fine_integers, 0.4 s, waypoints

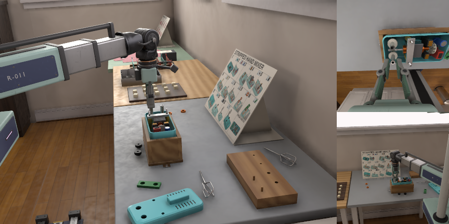R 574 356 158, 0 0 -100, 1 -100 0, 17. Base. Camera 493 -791 562, 12 93 -36, 99 -14 -5
57409,35563,15836,-31399,-162,-18,1691,0,0,0

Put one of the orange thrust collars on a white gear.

60072,43138,20731,-31312,-2089,-51,1692,-1,4,3
